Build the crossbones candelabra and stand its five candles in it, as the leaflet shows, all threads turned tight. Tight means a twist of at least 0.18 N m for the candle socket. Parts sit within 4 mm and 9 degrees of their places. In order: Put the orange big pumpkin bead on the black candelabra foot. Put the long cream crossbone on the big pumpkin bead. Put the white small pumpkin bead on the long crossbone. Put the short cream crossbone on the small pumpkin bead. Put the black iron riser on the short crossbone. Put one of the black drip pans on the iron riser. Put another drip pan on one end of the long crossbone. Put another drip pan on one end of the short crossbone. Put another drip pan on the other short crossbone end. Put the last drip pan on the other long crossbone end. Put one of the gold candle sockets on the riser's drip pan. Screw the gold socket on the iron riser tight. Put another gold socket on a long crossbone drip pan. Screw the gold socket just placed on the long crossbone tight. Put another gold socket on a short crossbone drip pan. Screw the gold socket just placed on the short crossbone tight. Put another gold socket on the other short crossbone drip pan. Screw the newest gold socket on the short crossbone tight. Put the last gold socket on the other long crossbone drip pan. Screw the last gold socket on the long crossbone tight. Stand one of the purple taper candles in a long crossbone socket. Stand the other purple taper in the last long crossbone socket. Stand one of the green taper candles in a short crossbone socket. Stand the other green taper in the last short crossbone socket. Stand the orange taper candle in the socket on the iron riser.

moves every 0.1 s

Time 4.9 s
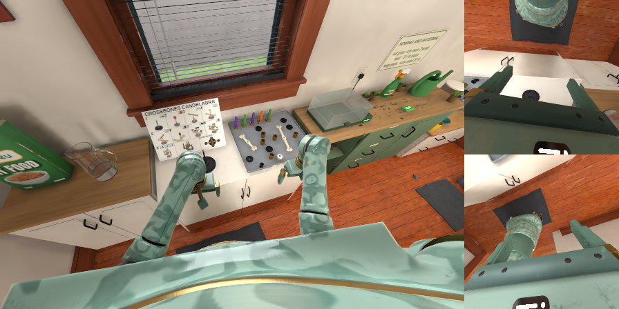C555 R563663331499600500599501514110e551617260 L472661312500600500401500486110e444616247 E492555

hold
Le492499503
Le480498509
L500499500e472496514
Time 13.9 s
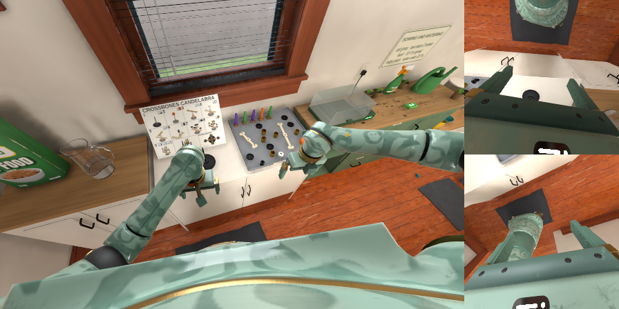C555 R562648329500600500599500514110e617565291 L472653312500600500401500486110e431613254 E492555

Re503507500 Le504514502
Re504508500 L500499500e505515502
Re504509500 Le506516503
Re504510500 Le506517504
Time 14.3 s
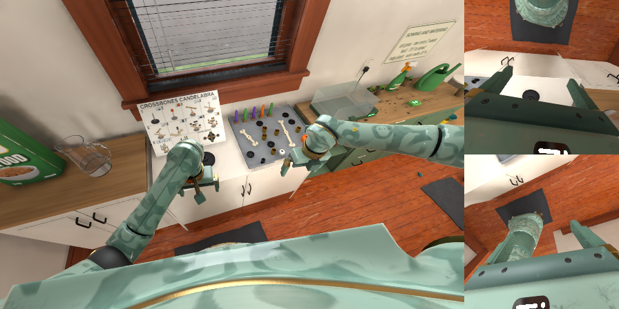C555 R562641328500600500599500514110e619561291 L472646311500600500401500486110e433613254 E492555

R500499500e504510500 Le500516508
Re504510500 Le489513515
Re504511500 L500499500e477508523
Re504512500 Le471503528
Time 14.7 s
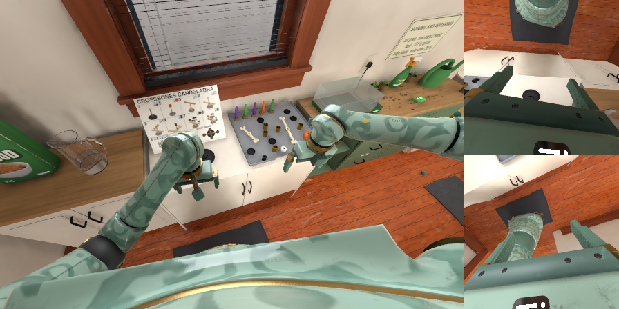C555 R562634328500600500599500514110e620558290 L472638311500600500401500486110e429611260 E492555

Re504512500 Le472501527
Re503512500 Le476500525
Re503511501 L499500499e479500524
R500499500e503512501 Le482500524
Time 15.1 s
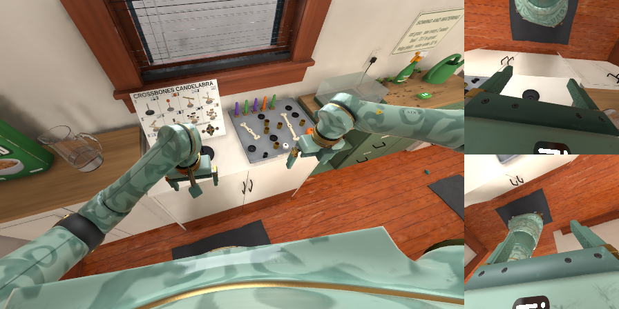C555 R562624326500600500599500514110e622553288 L472628309500600500401500486110e419602270 E492555

Re503513500 Le484499524
Re503513501 Le486499522
Re502513501 Le488499521
Re502513501 Le490499520
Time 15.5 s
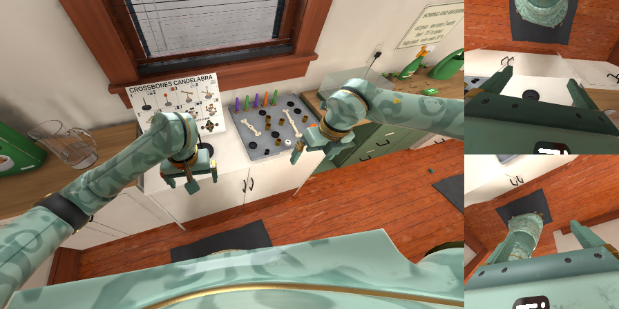C555 R563615324500600500599500514110e624550287 L472619307500600500401500486110e413592278 E492555

Re502513501 L500500499e491499519
Re502513502 Le492500518
Re502514502 Le493500518
Re502514502 Le494499518
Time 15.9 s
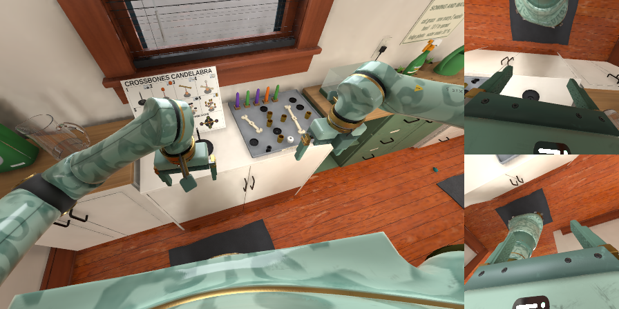C555 R563605322500600500599500514110e625547285 L473610305500600500401500486110e410583283 E492555

R500500500e501514502 Le495499517
Re501514503 Le496499516
Re501514503 Le496499515
Re501514503 Le497500514
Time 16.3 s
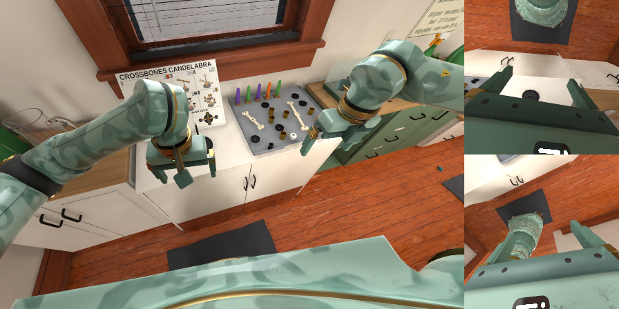C555 R563596319500600500599500514110e626544283 L473601302500600500401500486110e408573288 E492555

R501500500e501514503 Le497500514
Re501514504 Le497500514
Re500514504 Le498500514
Re500515505 Le498500513
